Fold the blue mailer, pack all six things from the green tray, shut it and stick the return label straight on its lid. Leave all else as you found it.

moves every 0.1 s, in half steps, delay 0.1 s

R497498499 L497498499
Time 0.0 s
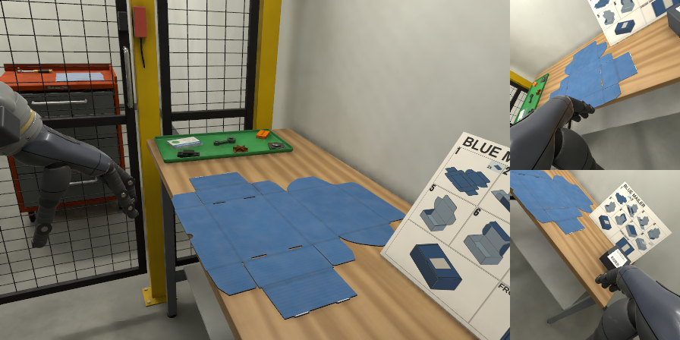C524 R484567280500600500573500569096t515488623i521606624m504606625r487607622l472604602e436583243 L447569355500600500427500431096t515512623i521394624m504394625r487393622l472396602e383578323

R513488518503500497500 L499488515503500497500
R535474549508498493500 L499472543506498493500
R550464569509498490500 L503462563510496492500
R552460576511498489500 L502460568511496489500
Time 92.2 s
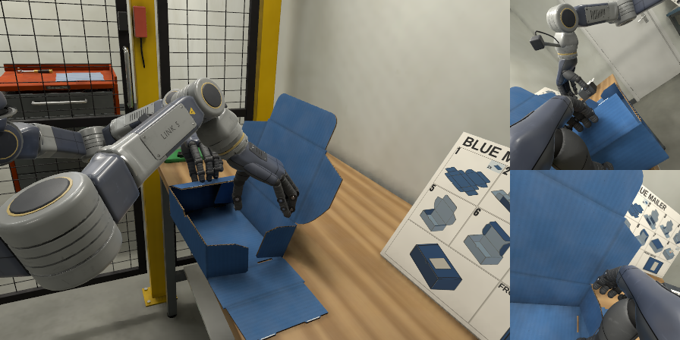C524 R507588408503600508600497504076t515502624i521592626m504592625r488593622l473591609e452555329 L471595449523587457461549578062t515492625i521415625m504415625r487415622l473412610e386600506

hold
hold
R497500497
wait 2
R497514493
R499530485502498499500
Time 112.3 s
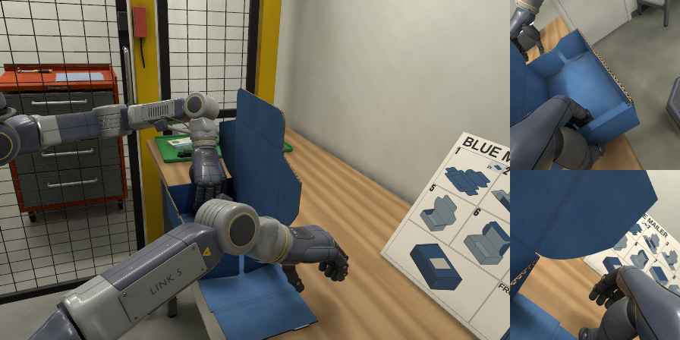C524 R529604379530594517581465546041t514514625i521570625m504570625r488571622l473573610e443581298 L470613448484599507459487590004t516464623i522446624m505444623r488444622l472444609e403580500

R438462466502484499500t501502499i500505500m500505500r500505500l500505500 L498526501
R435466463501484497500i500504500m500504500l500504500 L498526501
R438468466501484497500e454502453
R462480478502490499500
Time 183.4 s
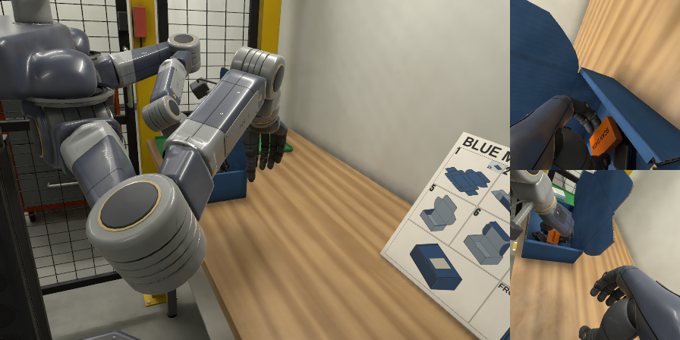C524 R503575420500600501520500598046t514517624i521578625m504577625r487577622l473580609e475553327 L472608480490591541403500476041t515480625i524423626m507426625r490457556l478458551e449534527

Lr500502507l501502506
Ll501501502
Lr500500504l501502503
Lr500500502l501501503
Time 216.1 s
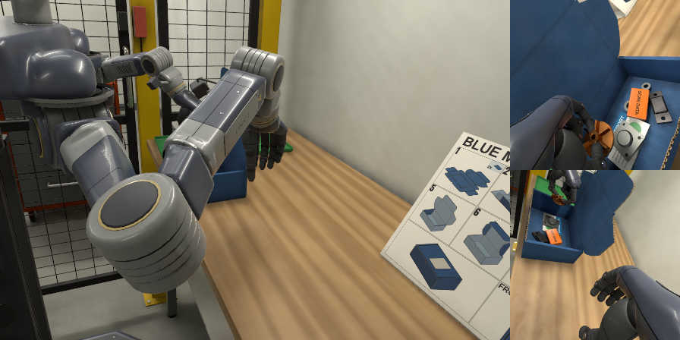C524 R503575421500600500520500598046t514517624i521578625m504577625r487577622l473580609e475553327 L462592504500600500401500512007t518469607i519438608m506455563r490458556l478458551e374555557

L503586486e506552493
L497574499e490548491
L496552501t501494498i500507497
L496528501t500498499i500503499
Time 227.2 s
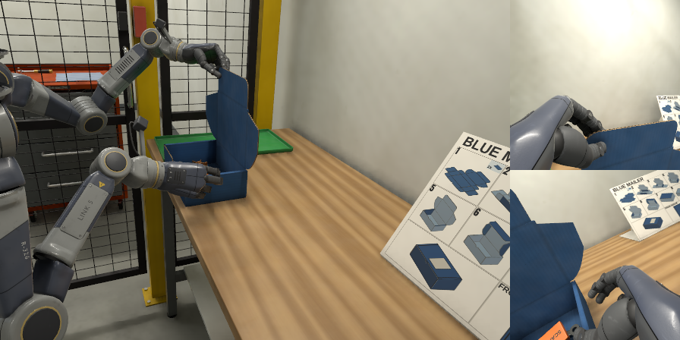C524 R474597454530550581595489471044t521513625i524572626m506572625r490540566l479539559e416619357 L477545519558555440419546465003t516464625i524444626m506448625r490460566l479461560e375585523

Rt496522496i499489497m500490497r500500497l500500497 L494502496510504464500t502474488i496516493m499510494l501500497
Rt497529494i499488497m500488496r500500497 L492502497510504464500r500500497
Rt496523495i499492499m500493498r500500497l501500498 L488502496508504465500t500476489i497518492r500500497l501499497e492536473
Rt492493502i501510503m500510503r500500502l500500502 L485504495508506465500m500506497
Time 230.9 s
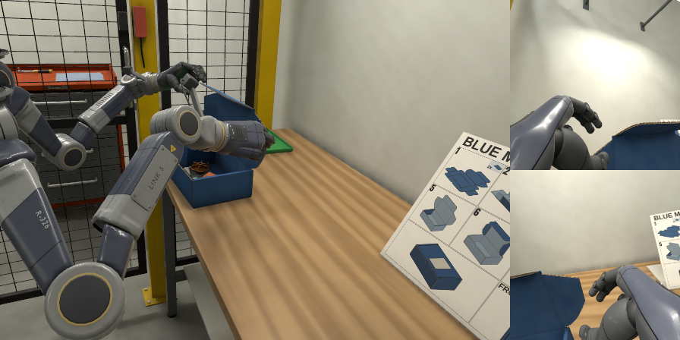C524 R501571448506563578597478510043t515518624i524576625m506576625r490540566l479539560e451589342 L457558533577534446444576467036t514478624i524427625m506427625r490460564l478461558e362608508

R537478518 L495512510488484530500i500498500
R508494505499498498500 L497510510489484532500t500502500i500498500m500498500
L497510510489482532500t500502501m500499500r500499501
L498512511488482530500i500498500m500499500
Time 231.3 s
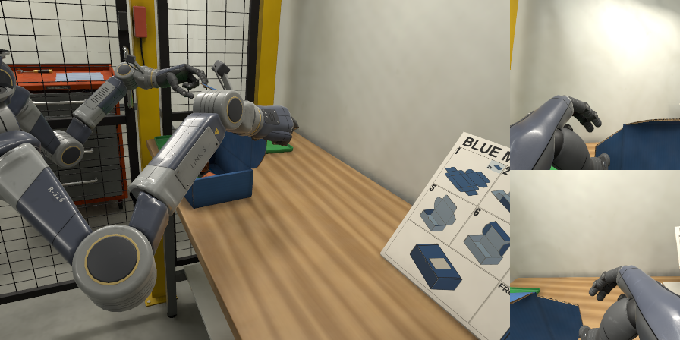C524 R510566452499566575594476522045t515517624i524577625m506577625r490540566l479539560e459579344 L457562536574547452433557453040t515481624i524425625m506425625r490460565l479461559e359606511

L498512511488484530500i500499500
L500512511489484532500t500501500i500499500m500499500
L500512511489482532500i500499500m500499500e503470531
L499510509488484526500
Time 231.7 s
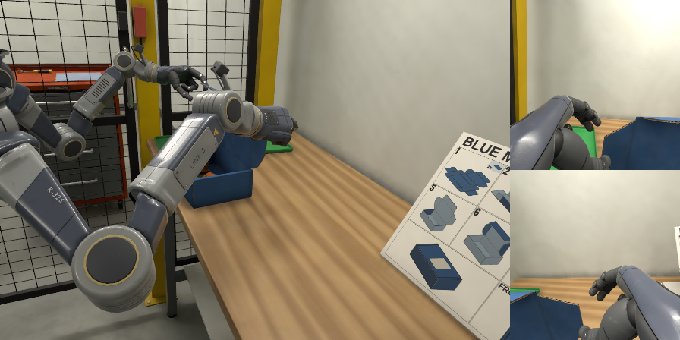C524 R510566452499566575595476522045t515517624i524577625m506577625r490540566l479539560e459579344 L457565539566561457429533438044t515483625i524424625m506424625r490460566l479461559e359600518

L498504505494492513500
hold
hold
hold
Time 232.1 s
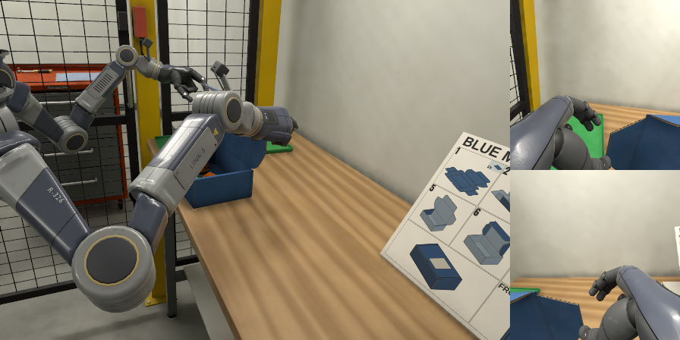C524 R510567452499566575595476522045t515517624i524577625m506577625r490540566l479539560e459579344 L457567540563565458430524433045t514483624i524423625m506423625r490460566l479461559e360598519

L497498499500500500500
R495500504497502503500 L502498495500496504500
R493500520489512511500 L514500486497486514500
R490500531483522517500 L525502476494480524500
R490502536482526520500 L529500474493476526500
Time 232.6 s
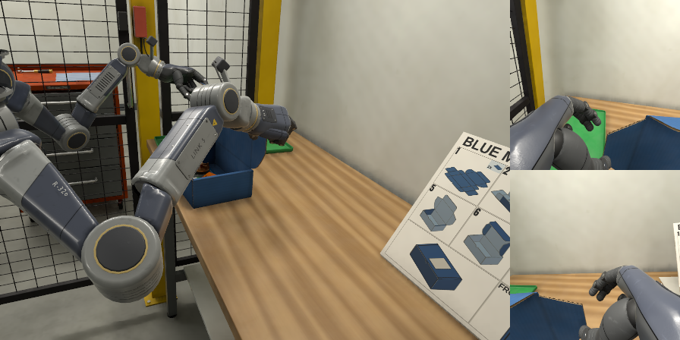C524 R509567455500570572597482518045t515517624i524577625m506577625r490540566l479539560e461577347 L459567538561569461433518428045t514483624i524423625m506423625r490460566l479461559e361597520

R491502533484526521500i500499500m500499500 L526500477491474527500t501499500i500501500
R489500528487528522500e531452553 L520502480490474523500
R487498522491528521500t500503500 L516500481487472518500t501498500m500501500
R489498515494530519500t501507499i500497499m500497499r500500498l500500499 L511500483487470516500t500493499i500503500m500503500r500500499l500500499
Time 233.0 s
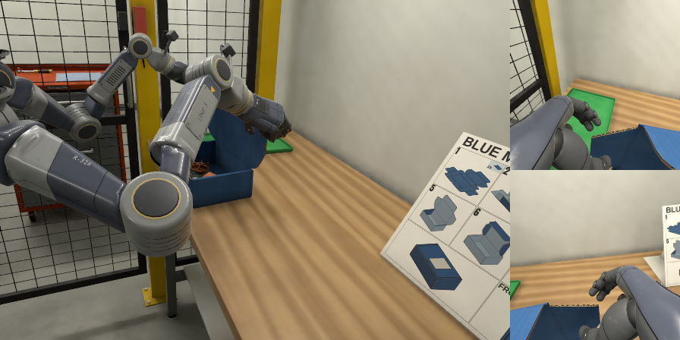C524 R508568461501577564600500498044t515517624i524576625m506577625r490540566l479539560e469567358 L464568534554577466447501415044t515483624i524424625m506423625r490460566l479461559e370589523

R490500512496532519500t500502500i500499500m500499500r499500500l501500500 L510500486487468516500t500498500i500501500m500501500r500501500l500499500
R490500512494532519500t500508499i500495500m500495499r500500499l500500499 L508500486486468514500t500492498i499505499m500504499r500500499l500500499
R488500509495530521500t500499500i500501500m500500501r500500501l500500501 L507500489485470512500t500501500i500501500m500501500r500500501l500500501
R487500505500528522500t500507499i500497499m500496499r500500499l500500499 L502500493482472513500t500494499i500503499m500503499r500499499l500500499
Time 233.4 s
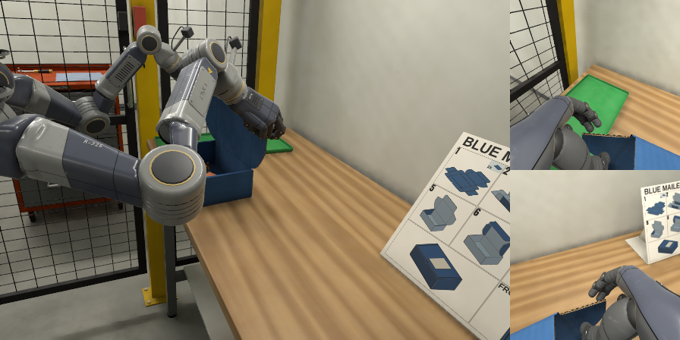C524 R506568464504580560596514475035t515523624i524573625m506573625r490540566l479539559e472561369 L467568531553579471469486406035t515477624i523427625m506426625r490460566l479461559e378584522

R488500502502528523500t500498500i500499500m500501500r500500501l500500501e504484533 L500498494479472512500t500502501i500499501m500499501r500500501l500500501e529470498
R489498498502528523500t500505500i500496500m500497499r500500499l500500499 L498498494478472510500t500492499i500504500m500504499r500500499l500500499
R490498495503528525500t501511498i499493500m500494499r500500498l501501498 L496498495478472510500t500501501i500503501m500503501r500500501l500500501
R490500495505528524500t502523493i499488497m500488496r500500497 L495498498478472510500t500492499i500504499m500504499r500500499l501500499
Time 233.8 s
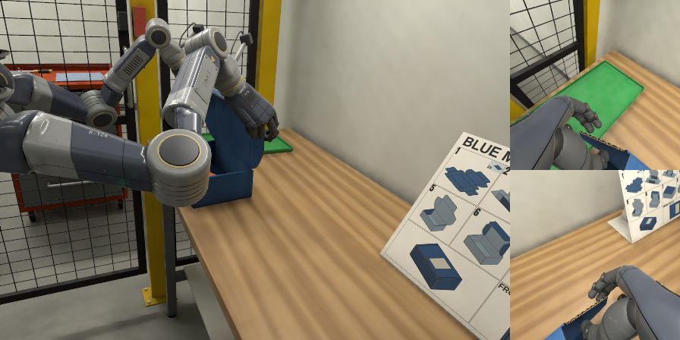C524 R504568464503579561582533453028t515528623i523569625m506572625r490540565l479539559e473557378 L467568530553579469495467406028t515473623i524430625m506429624r490460566l478461559e386577521

R490500495505524518500t502521493m500489496r500500497l501501497 L493498498483476506500t501485496i499508498m500508498r500500497l501500497
R491498493503514507500t503522491i499490497m499486495r500500497 L493498498492486501500t503473490i499513496m499513495l501500497
R492498490504504499500t504515494m499486495r500500497l500500498 L491498499500496496500t503476491i499512497m499513496r500500497
R492498490504502494500t504516494i499492498m498481494r500500497l500500498 L487498501503498492500t504478491i499510497m499513495r500500497l501500498
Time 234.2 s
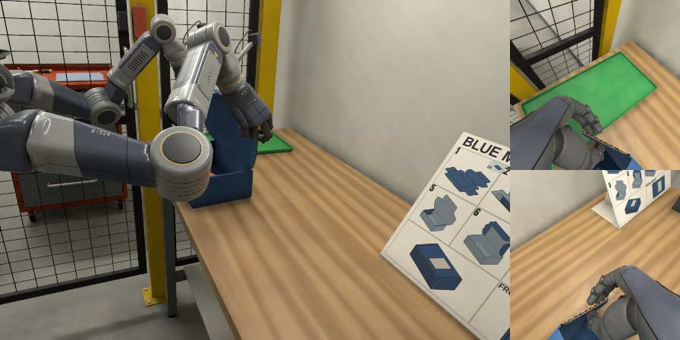C524 R502568464504578562574540445007t514541620i522558622m507568624r490540562l479540556e473558381 L466568530555578469506460409009t514461621i523440623m506434624r490460563l479461557e388575520

R489498489505502492500t505517494i499494499m499482494r500500497l500500498 L483498500505500490500i499507498m499515494l501500498
R483498489508500482500t506518493i500494499m499482494l500501498 L480500493511500483500t504480492i499505499m499516494r500500497l500500498
R476498494512498474500t506522491i500495499m499481493r500501498l500501498e496520474 L480500482515500477500t505480491i499505499m499517493r500500497l500500498
R467498504515498471500t506522490i499493498m498481492r500501498l500501498e496520478 L482500470517502472500t505478490i499505498m500517493l500500498
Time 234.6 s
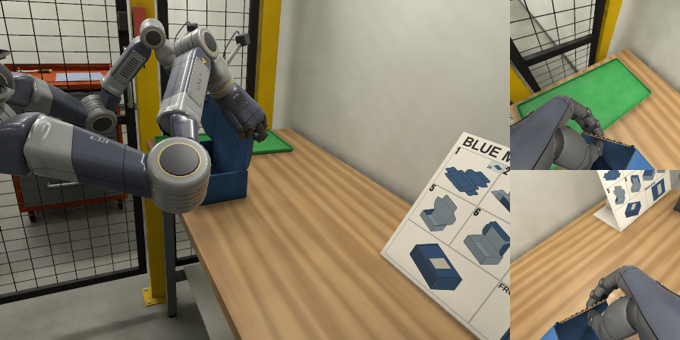C524 R500568462512574567578535448002t514541621i522552621m507564624r490540559l479541553e472561377 L464568529563573474502465406001t515458621i522447621m505437624r490460560l479461554e384581520

R458500514516500468500i499491497m498480491l500501498e495526491 L489502459518502468500i499507497m500517493r500499498l500499498
R455502523518500468500t507520491i498489496r499501499e494524502 L496504450517502466500t504479490i499509496m500515494
R454506532520498467500i498487494m499483492e494524507 L502506448518500468500i499512496m500513495r499499499l500499499
R456512536518498468500t505521490i497486493m500487494r500502499e494524513 L505512447516502468500t502478489i499513495m500509496r499499499l500499499
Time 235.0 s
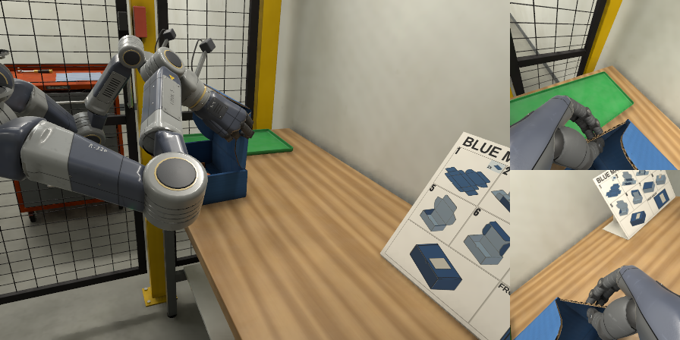C524 R493568465529560575584521451000t516543621i523554623m506557622r490541557l478542551e471566374 L462568521579560483495479402000t517458621i522444622m505443622r491459558l479460552e377594515

R453518528517498472500t504523489i498485493m500491497e492528514 L500520442515504471500
R443530513513494478500e491532504 L484530442512506476500t498477489i498514495m499509497r500499499l500499499
R439542504511490483500t500526487i498486495m499489495e485544495 L474542443510510481500t499476487i498514495m499512495r500499499
R442550500510488486500e474568487 L471554447507512485500
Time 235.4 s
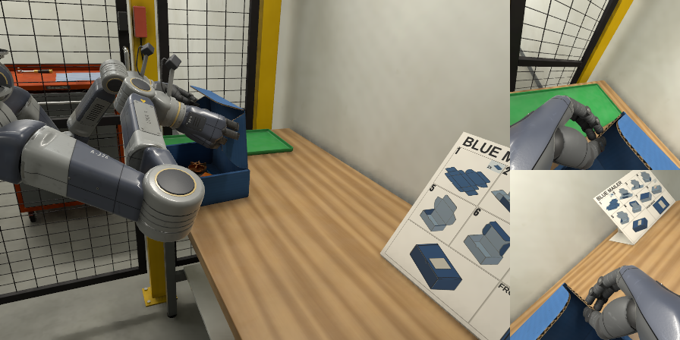C524 R485571465543544579586509449001t521542622i525559624m506558624r490543556l478542551e470571374 L458571515590544493497492400003t519457622i522439624m506440624r490458557l478459551e367606507

R447558501508488486500e459588483 L472562453506514487500
R455566500507490485500e447596473 L476568460508514486500
R464568496507490485500e440588461 L481568467507512485500
R474558488507490489500e442568447 L485556478504510488500
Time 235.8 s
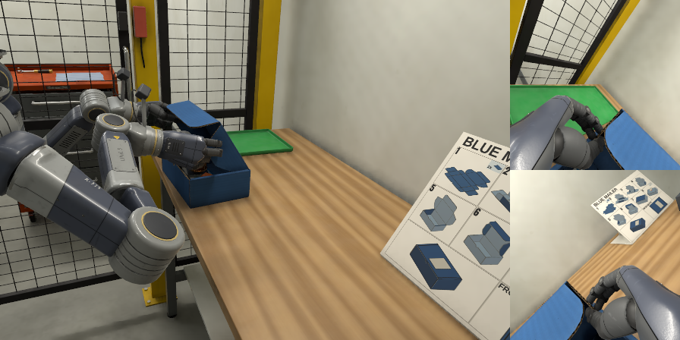C524 R476581462547532582587500450003t517543622i523562625m505560624r490543556l478542551e462588370 L449581510594533495495500400003t518456621i522437625m506439624r490458556l478458551e348621486

R482542486503490492500e453544449 L487538488503510490500t501486493i499511496m500509496r500499500
R489524493e473520469 L493522492t501498499i500501500m500502499r500499500
L500512494t502501500i500497500m500499500r500501500
L502506495499504503500t501502500i500496501m500497500r500501500
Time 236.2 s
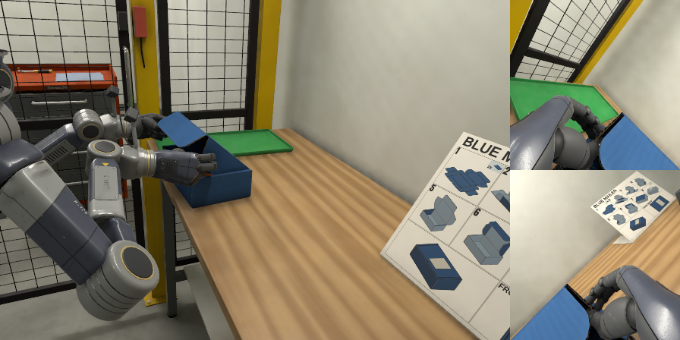C524 R474587459547526584588496452002t516542622i523560625m505559624r490543556l478542551e452598362 L446587509596526493492503400004t517457621i523437625m506438624r490457556l478458551e338623461

Lt500503500i500496500m500496500
Rt504526486 Lt499510501i500494500m500494500r500500501l500501501
Lt498513502i500493500m500493500r500502503
Lt498513502i501493500r500501506l501502505
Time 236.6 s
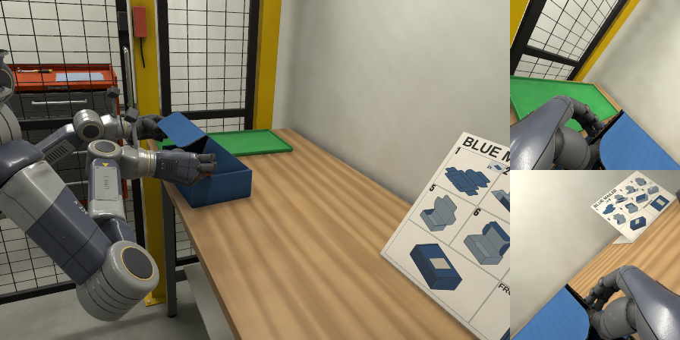C524 R474587459547526584588496452002t517542622i523560625m505559624r490543556l478542551e452598361 L447588508596527492491503400016t518463622i523431625m506433624r490458557l478459551e338623461

Lt498509502i501498500m500499501l501501504
L485500501503504503500t499507501m500499501r500500503l501502504
L458502507509512514500t499505501i500503500r500500502l500500504
L441498514519520521500t499505500i500501500m500497500r500500502l500500504
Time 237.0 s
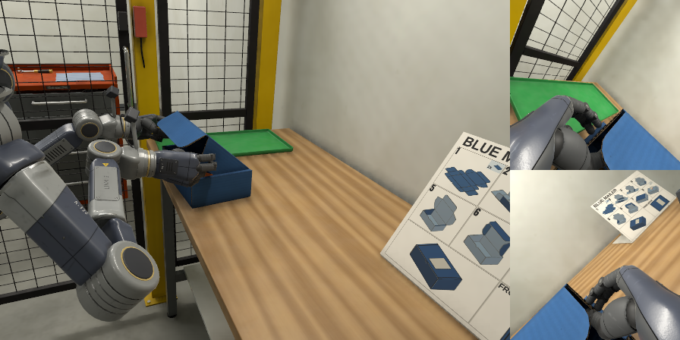C524 R474587459547526584588496452002t517542622i523560625m505559624r490543556l478542551e452598361 L445588508595530490488504401032t516475624i524427625m506429625r490460562l479461556e337623460

L449488524524524519500i500499500m500498500r500500502
L465480532527524515500t500504500i500497500m500497500r500500502
L474474533527524515500r500500502
L483468528527526515500t500503500i500498500m500497500
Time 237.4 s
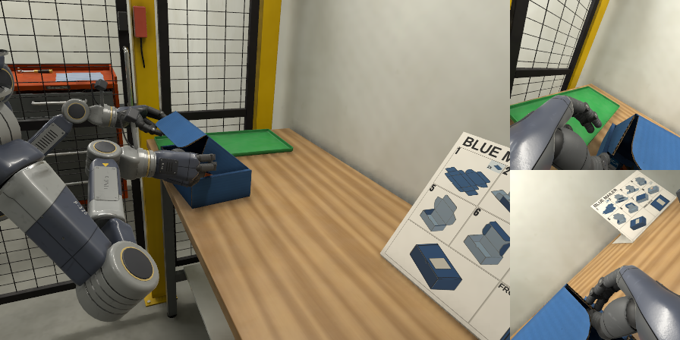C524 R473587459547526584588497452002t517542622i523560625m505559624r490543556l478542551e452598361 L435586514587545481470519406038t515480624i523426625m506426625r490460565l479461559e339623459

L493456520528524513500
L500444511528522513500t500502500i500498500
L507434502529520515500
L513432495529520515500t500502500i500498500m500499500e519454636
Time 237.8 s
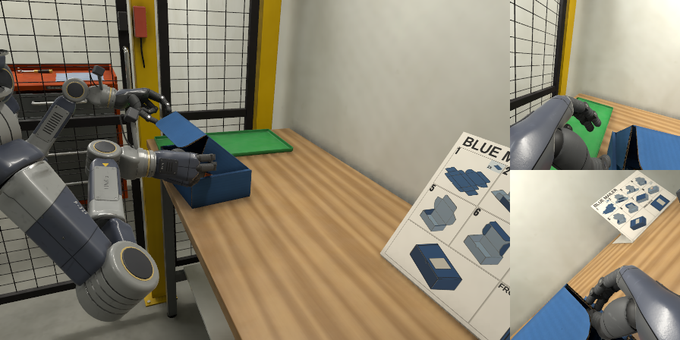C524 R473587459547526584588497452002t517542622i523560625m505559624r490543556l478542551e452598361 L433576518578559478452534419043t515482624i523424625m506424625r490460566l479461560e342622481

L517436489528522513500t500501500
L520448480528522513500t500502500i500498500m500498500
L525462465527522515500
L531476452526522518500t500502500i500498500m500497500
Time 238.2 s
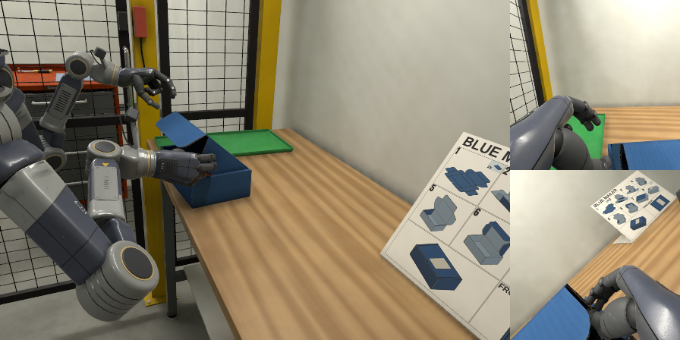C524 R473587459547526584588496452002t517542622i523560625m505559624r490543556l478542551e452598361 L437565514567571480436543437046t515484624i524422625m507423625r490460566l479461560e347611507

L534488442526522518500t500502500m500498500
L534496436526522518500t500503500i500498500m500497500
L534500436526522518500i500498500
L535500435526522518500t500503500i500497500m500498500e554444531
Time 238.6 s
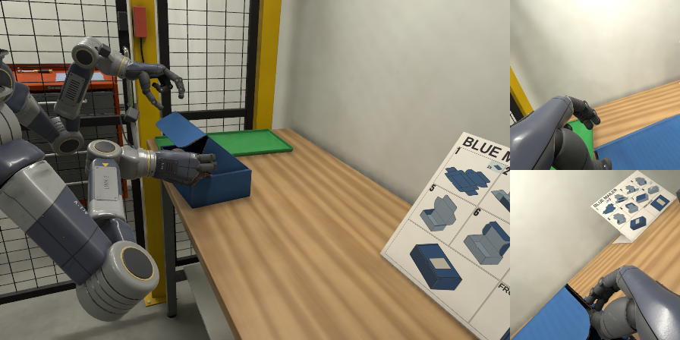C524 R473587459547526584588497452002t517542622i523560625m505559624r490543556l478542551e452598361 L444563502553583486421544458051t515486624i524420625m507420626r490460566l479461560e357599519

L535500433526522518500e559438527
L535500433524522519500t500502500i500498500m500498500e564438516
L535500433524522519500
Rt502516493i499490497m500492497 L537504433522520519500t500502500i500498500m500498500
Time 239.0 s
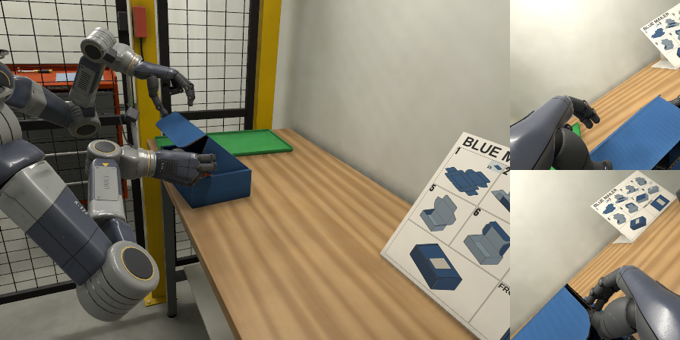C524 R473587459547526584588497452002t517542622i523560625m505559624r490543556l478542551e452598361 L452564488539592495409537480056t515489624i524418625m507418625r490460566l479461560e370586525

Rt500503499i500498500m500499500 L540512431517518521500
Rt500499500i500501500m500501500 L547524431508514522500
Rt500498500i499503500m500503500 L553542431495508526500
Rt500497500i499503500m500504500 L548544441488502524500e550488462
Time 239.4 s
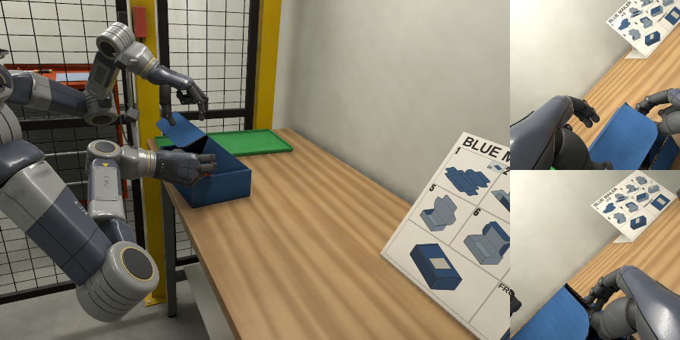C524 R473588459546527585588497453005t517540623i524561626m506559624r490543556l478542551e452598361 L461568474522598500403522495059t514490624i524416625m507416625r490460566l479461560e386575521

Rt499491500i500506499m500507500r500499501l500499501 L525526469
Rt499488502i500508500m500507501r500497503l500500503 L503506492t501500500
Rt498488502i500506500r500498506l500499503
R493500492496498500500t499490501i500504500m501505501r500499504l501498506e494504489 L498500501500500500500
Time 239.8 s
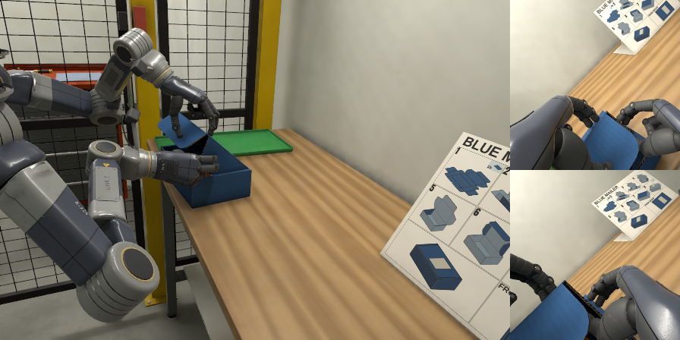C524 R473588459545528585589497454024t516529624i523570625m506567625r491540559l478541553e452598361 L466573468514599496401514494060t515491624i523415625m507416625r490460566l479461560e393574516

R481504473487490499500r500500503e480508463
R479504461480482499500t500496500m500503500r500500502l500500503e484492440 L497500499i500502500
R493502464477480500500l500500502
R509504473477478500500t500498500i500501500m500501500r500500502
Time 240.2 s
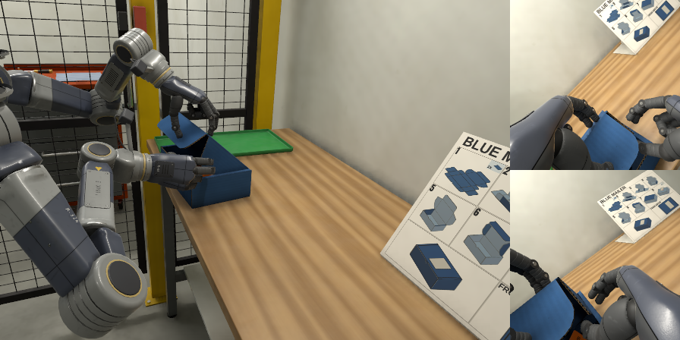C524 R470589453538537585592492462033t515523624i523571625m506571625r491540562l478540558e450598353 L466573468514599496401513494060t515491624i523415625m507416625r490460566l479461560e393574516

R520506480477476502500m500501500r500500502
R526506490482480503500l500500501 Li501502501
R536512510490488502500r500500502e514464486 Lt499499500
R537522524496496500500e515486507 Li501503501
